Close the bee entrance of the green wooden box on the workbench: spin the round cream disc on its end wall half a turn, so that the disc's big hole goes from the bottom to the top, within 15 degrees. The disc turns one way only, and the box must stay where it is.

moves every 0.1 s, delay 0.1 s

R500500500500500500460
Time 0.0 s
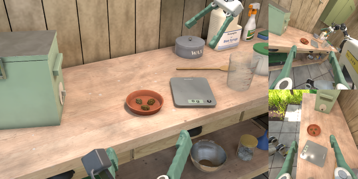C533 R556597491435573480451479584124e675565488 L506590344514521597593464494124e512627220

R494503500501499502460
R486509501502498505460
R473516501504497509460
R462522501506495513460
R454525500507494515460
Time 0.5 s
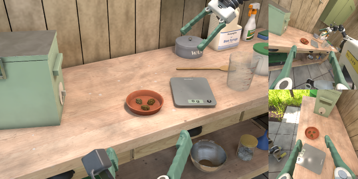C533 R545604491427566480450468580074e673570490 L506590344514521597593464495124e512627220

R451525498508495515460e486516514
R451524497509496515500e482516516
R451523497509496514500
R450523497509496513500
R450524496510497512500
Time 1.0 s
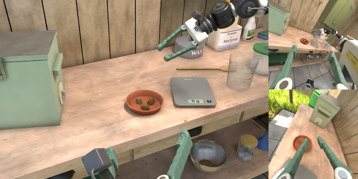C533 R518617489414548481454444569034e661576500 L506590344514521597593464495124e512627220

R450523496510497511500
R450523495510498510500
R450522495511498509500
R450522495512498508500
R449522495512499507500
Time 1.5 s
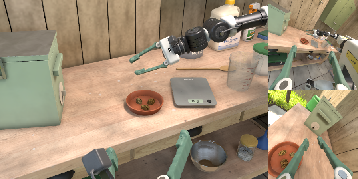C533 R491629485408535484462425554034e635580511 L506590344514521597593464495124e512627220

R449522495512499507500
R448520494512499507500
R448519493512498507500e441517503
R448518492512498507500e441517499
R448517491513498507500e442518495
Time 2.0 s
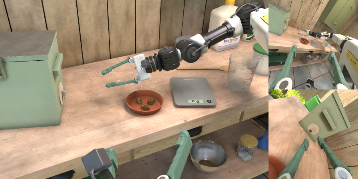C533 R463639481404526487471411535034e604588513 L506590344514521597593464495124e512627220

R452516491512498506500e444512492
R458513492511498505500e445500490
R463510494509499504500e451493489
R470508496508499503500e461495489
R479506497506499502500e473498491
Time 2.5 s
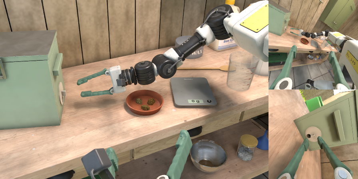C533 R442646477403520487478404516034e578589507 L506590344514521597593464495124e512627220

R490503499
hold
hold
hold
R493502499502500500500
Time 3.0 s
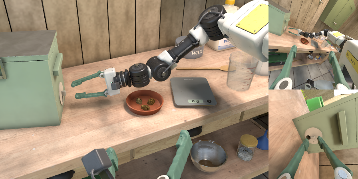C533 R439647477403519488479403514034e574589506 L506590344514521597593464495124e512627220

R487504498504500501500e482498493
R482505498506499501500e476497490
R481505498506499501500e478499490
R484503498505499501500e481501491
R490503499e488500494
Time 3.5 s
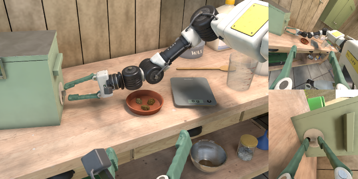C533 R431650476402518488481402505034e564589501 L506590344514521597593463495124e512628220

R495500500501500500500
hold
hold
R501500499500500500480
hold
R500500500
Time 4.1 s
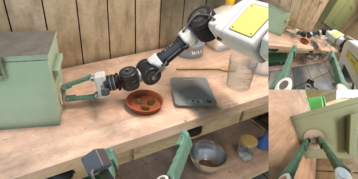C533 R429650475402518488481402504032e563589501 L506590344514521597593464495124e512627220

hold
hold
hold
R500500501499500500500
R500500501491502500490
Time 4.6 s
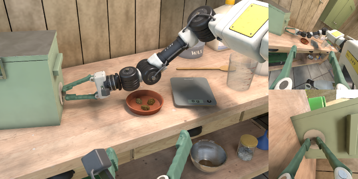C533 R429650475403518488481402504021e563589501 L506590344514521597593464494124e512627220

R500500501481504498500
R500500501469506497500
R500500501459508496500
R500500501455509496500e507511502
R500500501454510496500
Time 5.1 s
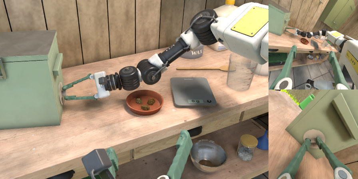C533 R430649475403519487477424561021e566593502 L506590344514521597593464494124e512628220

R500500500454510496500
R500501500454509496500
R499501500453509496500e506510500
R499501500453510495500
R500501500454510495500
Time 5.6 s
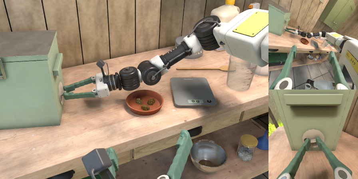C533 R429649475403518487487501599021e570599502 L506590344514521597593464494124e512627220

R500501500454510495500
R500501500453509495500
R500501499454509495500e505509499
R500501499454510494500
R500501499455510494500
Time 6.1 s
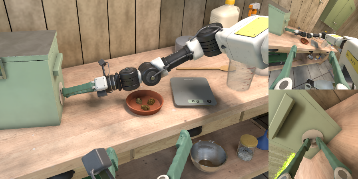C533 R429650476402517487505577563021e573606502 L506590344514521597593464494124e512627220

R501500499458509494500
R500500499463507495500e503505500
R500500499472505496500
R500500499482504497500
R500500499491502498500
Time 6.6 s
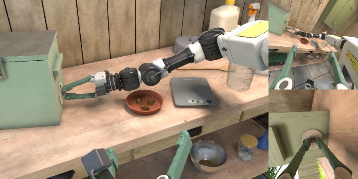C533 R429650476402518488517598507021e575610502 L506590344514521597593464494124e512627220

hold
hold
R500500499500500499522
hold
hold
hold
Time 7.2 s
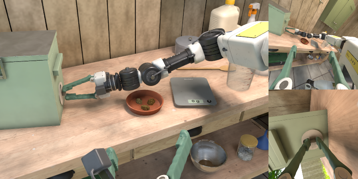C533 R429650475402518488518598504030e575610502 L506590344514521597593464494124e512627220

R500500500501500500500
hold
R502500500
R508498501
R516495503500500499500
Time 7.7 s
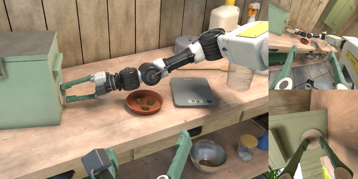C533 R430650475402518488518598505043e577609502 L506590344514521597593464494124e512627220

R526490504500500498500
R534486504500500498500
R536482505500500498500
R533481504500500498500
R525484504500500498500
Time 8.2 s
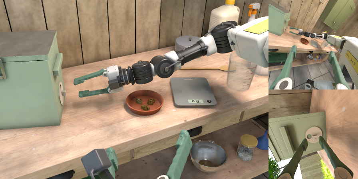C533 R446643478403521489521598505043e592601509 L506590344514521597593464494124e512628220

R516489502
R507494501
hold
R500500500
hold
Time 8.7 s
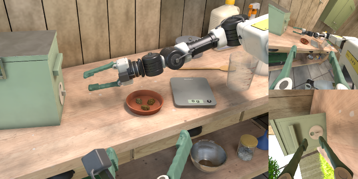C533 R452638479403523488522597505043e597599511 L506590344514521597593464494124e512628220

hold
hold
hold
hold
hold
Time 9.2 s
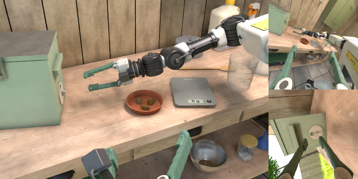C533 R452639479403523488522597505043e597599511 L506590344514521597593464494124e512627220

hold
hold
hold
hold
hold
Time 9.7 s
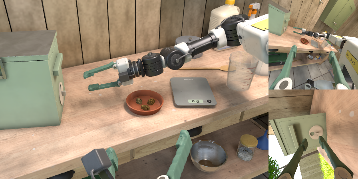C533 R452639479403523488522597505043e597599511 L506590344514521597593464494124e512627220

done
